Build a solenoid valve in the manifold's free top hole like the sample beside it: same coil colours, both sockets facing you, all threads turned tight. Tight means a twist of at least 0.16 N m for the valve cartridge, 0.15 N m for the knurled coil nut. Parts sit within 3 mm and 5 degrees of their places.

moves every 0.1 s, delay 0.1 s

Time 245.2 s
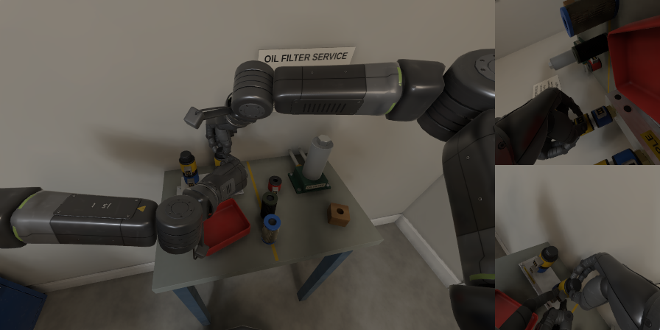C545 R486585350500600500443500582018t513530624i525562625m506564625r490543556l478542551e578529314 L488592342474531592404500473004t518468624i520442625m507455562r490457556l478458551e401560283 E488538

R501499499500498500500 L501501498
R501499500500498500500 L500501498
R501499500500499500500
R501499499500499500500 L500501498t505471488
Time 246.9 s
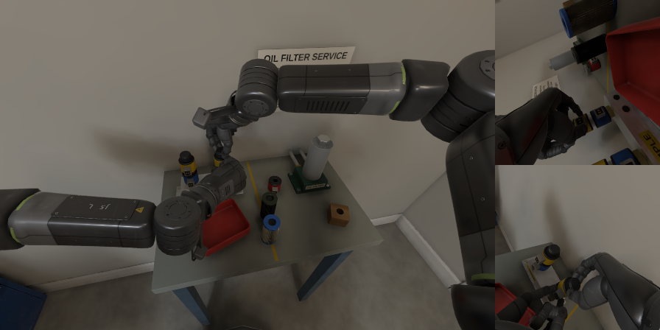C545 R486585350500600500436500576019t519530625i522565625m507563625r490543556l478542551e579529313 L487593341475532591404500473008t517471625i520440625m507455562r490457556l478458551e400561283 E488538

Lt499507499i498492500m500501506r500501502
Rt506534485 Lt498505499i497493500m499500507r500502506l501502505
Lt498502500i497496500m499500506r500501504l501501504
Li497498500m500500506r500502507l501501506
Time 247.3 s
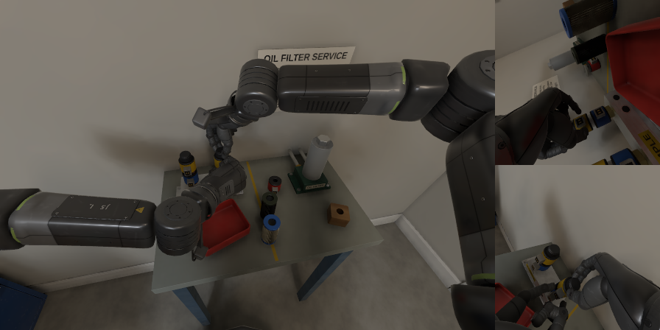C545 R486585350500600500436500577019t519530624i522565625m507563625r490543556l478542551e579529313 L487593341475532591404500473018t516477624i518432626m506456568r490459559l478460554e400561283 E488538

Rt505534485 Lm500501505r500501505
Li499500500l501501504
Lt499500500r500500502l500500502
Rt504534485i499481493
hold
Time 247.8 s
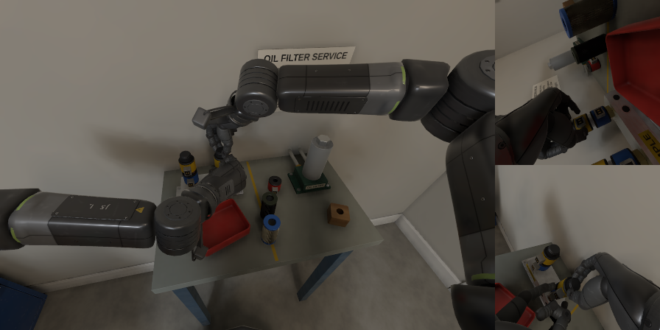C545 R486585350500600500436500577019t518530624i522565625m507563625r490543556l478542551e579529313 L487593341474532591404500473017t515476624i515430626m506457574r490460566l478461559e400561283 E488538

hold
Ll501500500
Rt503533486
L499498499
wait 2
L500499498
hold
Rt502533486
hold
R499499498500502500500
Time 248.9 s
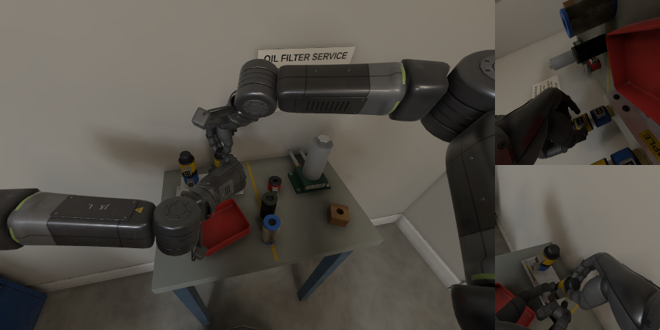C545 R486585350500600500436500577019t518530624i523565625m507563625r490543556l478542551e579529313 L487593341474532591404500473017t515476624i515430626m506457574r490460566l479461560e400560283 E488538

R499499498500504500500
R499499498500505500500
R499499498500505500500
R500499498500505500500
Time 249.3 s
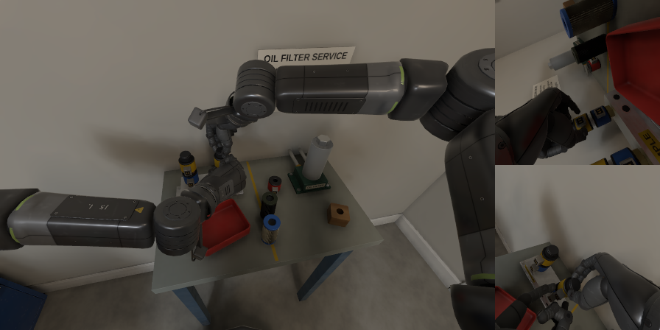C545 R486585350500600500440500580019t516530624i523565625m507563625r490543556l478542551e578529313 L487593341474532591404500473017t515476624i515430626m506457574r490460566l479461560e400561283 E488538

R500499498500505500500
R500499498500506500500
hold
hold
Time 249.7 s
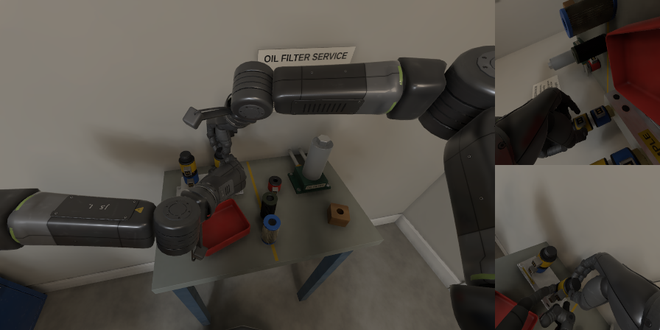C545 R486585350500600500446500584019t515530624i523564625m507564625r490543556l478542551e577528313 L487593341474532591404500473017t515476624i515430626m506457574r490460566l479461560e400561283 E488538

R500499499
hold
hold
R500499499500501500500
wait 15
R500499499500502500500
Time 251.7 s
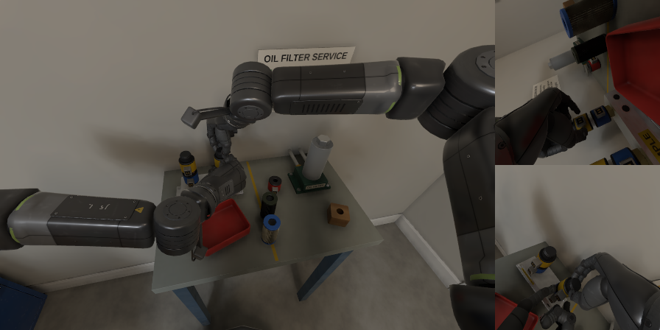C545 R486585350500600500447500585019t515530624i523564625m507563625r490543556l478542551e577528314 L487593341474532591404500473017t515476624i515430626m506457574r490460566l479461560e400561283 E488538

R500499499500504500500
R500499499500505499500
R500499499500506499500t507533486
R500499499500506500500
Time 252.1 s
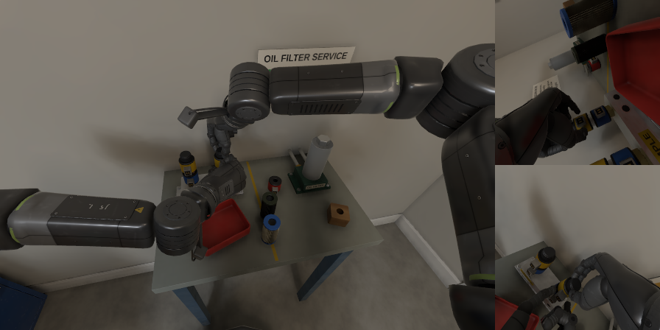C545 R486585350500600500451500587019t514530624i523564625m507564625r490543556l478542551e576528314 L487593341474532591404500473017t515476624i515430626m506457574r490460566l479461560e400561283 E488538

R500499499500506500500
R501499499500505500500
R501499499500505500500t509533486m498483492
R501499499500504500500
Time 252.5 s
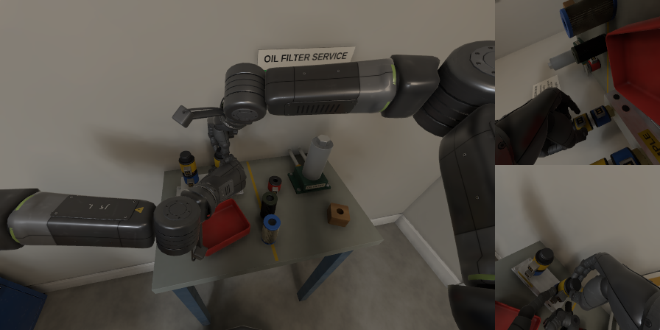C545 R486585350500600500457500590019t513530624i523564625m508564625r490543556l478542551e575527314 L487593341474532591404500473017t515476624i515430626m506457574r490460566l479461560e400561283 E488538

R500499499500503500500
R501499499500503500500t511533486i498483494
hold
R501499499500503500500
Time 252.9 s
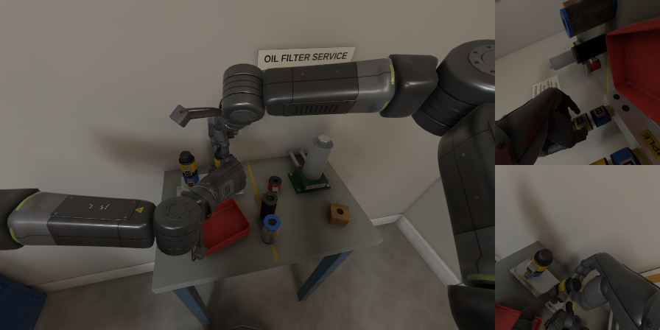C545 R486585350500600500460500592019t512530624i524563625m507564625r490543556l478542551e574527314 L487593341474532591404500473017t515476624i515430626m506457574r490460566l479461560e400561283 E488538

hold
hold
Rt512533486
R500499499500500500500
hold
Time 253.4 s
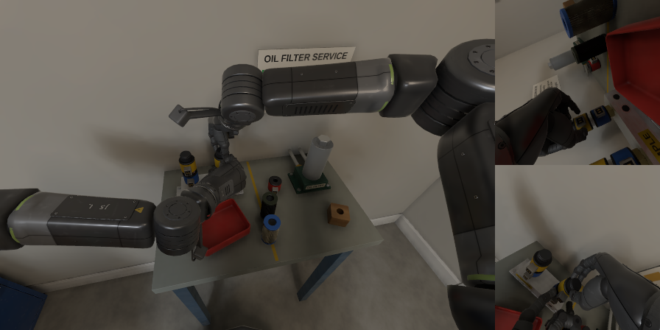C545 R486585350500600500461500592019t513530624i525563625m507564625r490543556l478542551e574527314 L487593341475532591404500473017t515476624i515430626m506457574r490460566l479461560e400561283 E488538

Rt513534486
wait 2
R500499499500497500500t509523492i498489496m498488495 Lt500502500i500498500
R500499499500494500500t502506499i499497499m500497499
R501499499500495500500t500499500i500501500m500501500
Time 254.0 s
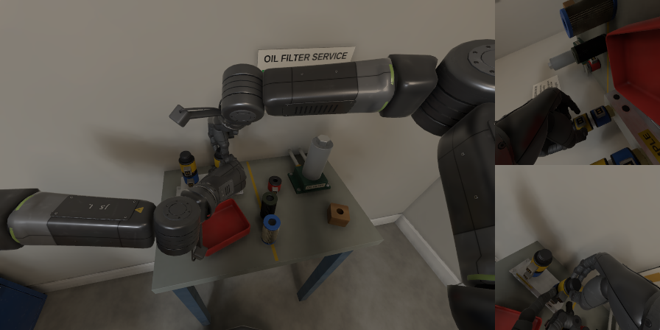C545 R486585350500600500460500591019t513530624i525563625m507564625r490543556l478542551e574527314 L487593341474532591404500473018t515476624i515430626m506457574r490460566l479461560e400561283 E488538

Rt500499500i500501500m501502500
Rt500498500i500502500m500502500
R500499499t500498500i500502500m500502500
R500497499t500493500i500507500m500506500r500499502l500499501 L500499498
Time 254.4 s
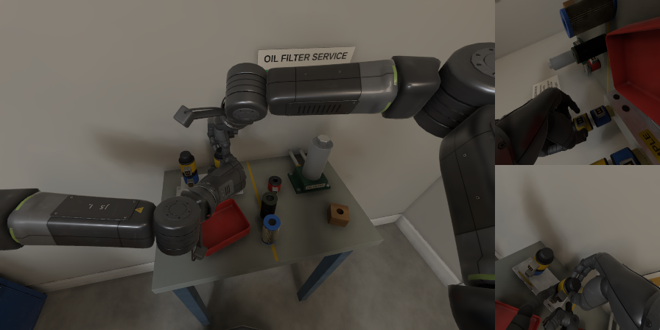C545 R486585350500600500456500590025t513527625i525567625m507567626r490543556l478542551e575528314 L487593341474532591404500473020t515478624i516429626m506456574r490460566l479461560e400561283 E488538

R500495499t501491500i499510500m500509500r500497503l501497503 L501498496
R500488499t502493500i499507500m499506500r500499505l500498505 L502496492
R500480498i499502500r500499503 L503494487
R504472496r500500502l500500502 L504492483
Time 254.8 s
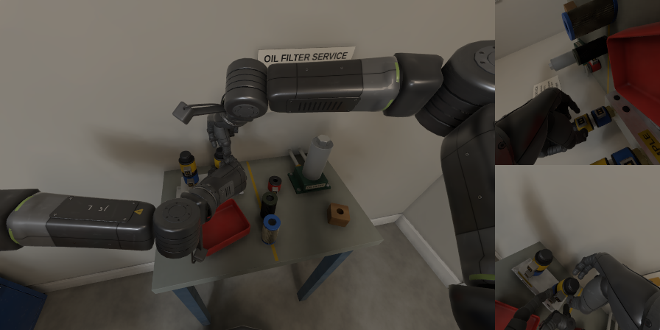C545 R486582350500600500456500590041t514519625i524575625m507574626r490541560l478539555e575527314 L488592340474532591404500473020t515478624i516429626m506456574r490460566l479461560e400561283 E488538

R509467493r500500502l501500502 L504490480
R518464487r500500502e517484488 L502485479
R524465483t500501500r500500502e524484485 L499481480
R525469482r500500502l500500502e524487485 L497479484
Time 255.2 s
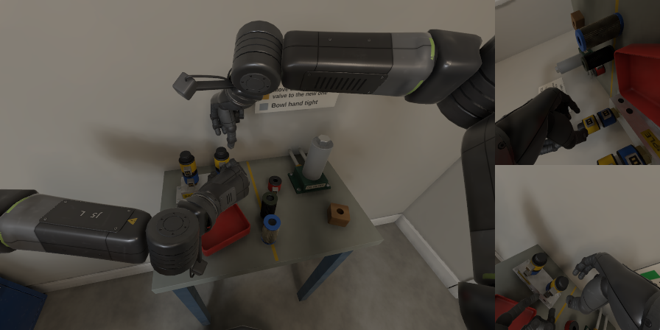C545 R491569346500600500456500590041t515519625i524574625m506574626r490541562l479539557e579522311 L489588332475532591404500473020t515478624i516429626m506456574r490460566l479461560e401559283 E488538

R522475484r500500502 L496480488
R515484489r500500502l500500502 L496486492
R508492494r500500502 L497491496
R503496497
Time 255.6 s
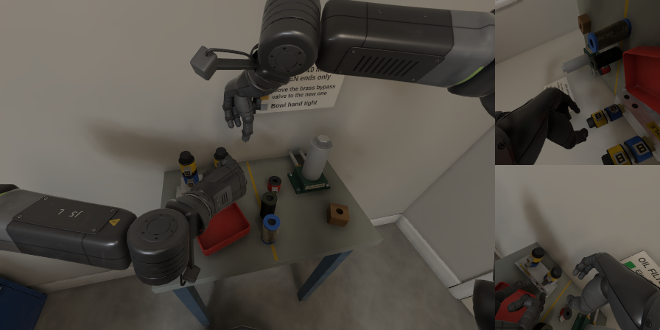C545 R498561342500600500456499590040t515519625i524574625m506574626r490541565l478539559e588518306 L487581328475532591404500473020t515478624i516429626m506456574r490460566l479461560e399555283 E488538

Rr500499501 L499498499
hold
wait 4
R499499499
R498499499
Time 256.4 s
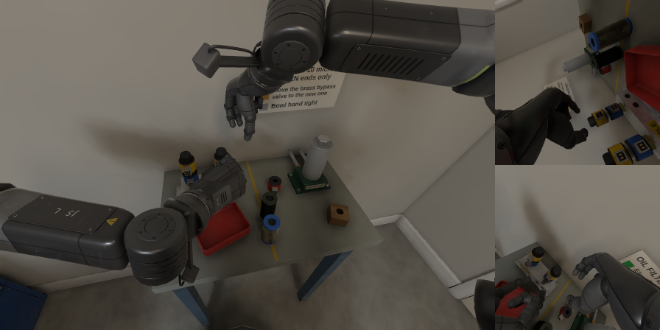C545 R499561341500600500456500590040t515519625i524574625m506574626r490540566l478539559e588518305 L487581328474532591404500473020t515478624i516429626m506456574r490460566l479461560e399555282 E488538

hold
hold
R500499499
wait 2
L500498498
L500494495
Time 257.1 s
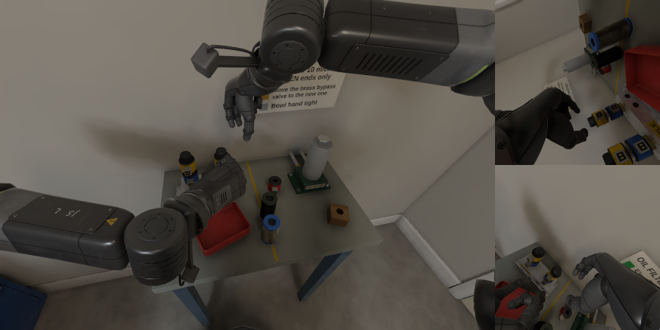C545 R498561341500600500456500590040t515519625i524574625m506574626r490540566l478539559e588518305 L487581328474532591404500473020t515478624i516429626m506456574r490460566l479461560e399555283 E488538

L501489491
L501484486e503487502
L502480482e504483503
L502479482
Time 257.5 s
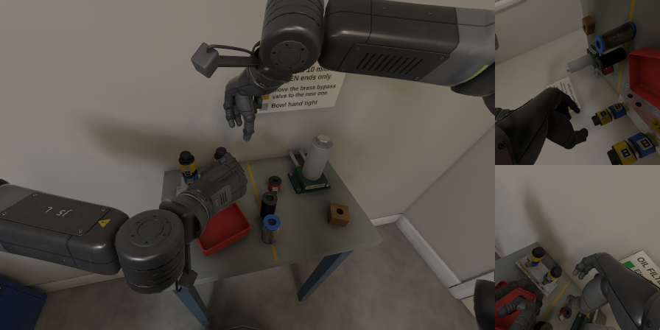C545 R498561341500600500456500590040t515519625i524574625m506574626r490540566l478539559e588518305 L488576323475532591404500473020t515478624i516429626m506456574r490460566l479461560e400550283 E488538

L502481484
L502486488
L501491492
hold
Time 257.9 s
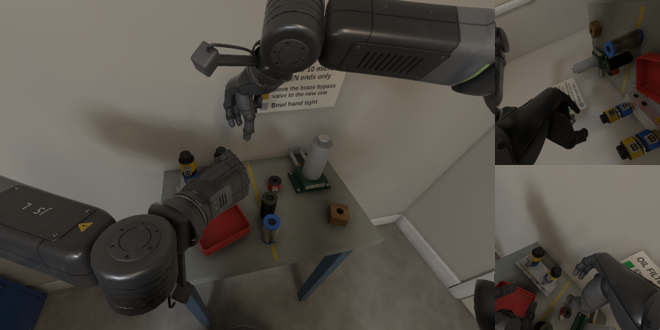C545 R498561341500600500456500590040t515519625i524574625m506574626r490540566l478539559e588518305 L488570319475532591404500473020t515478624i516429626m506456574r490460566l479461560e401546284 E488538

hold
hold
hold
hold
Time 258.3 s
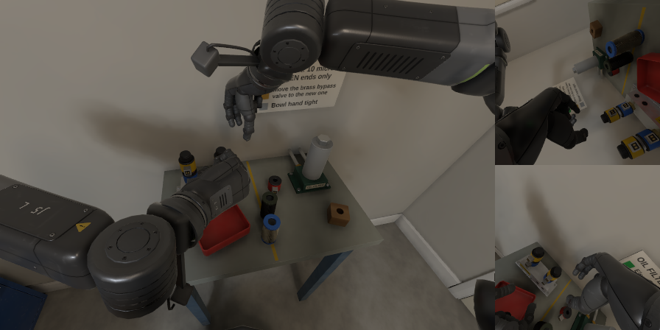C545 R498561341500600500456500590040t515519625i524574625m506574626r490540566l478539559e588518305 L488570319474532591404500473020t515478624i516429626m506456574r490460566l479461560e401546284 E488538

hold
hold
hold
hold
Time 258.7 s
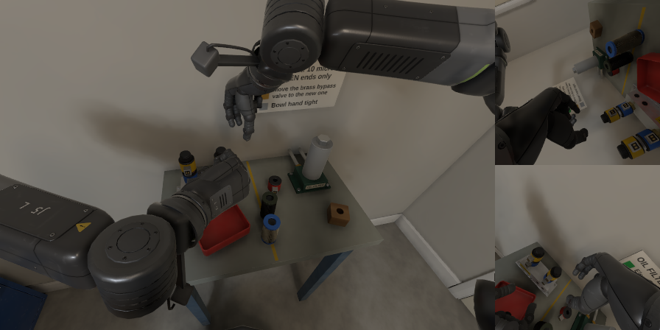C545 R498561341500600500456500590040t515519625i524574625m506574626r490540566l478539559e588518305 L488570319474532591404500473020t515478624i516429626m506456574r490460566l479461560e401546284 E488538

done
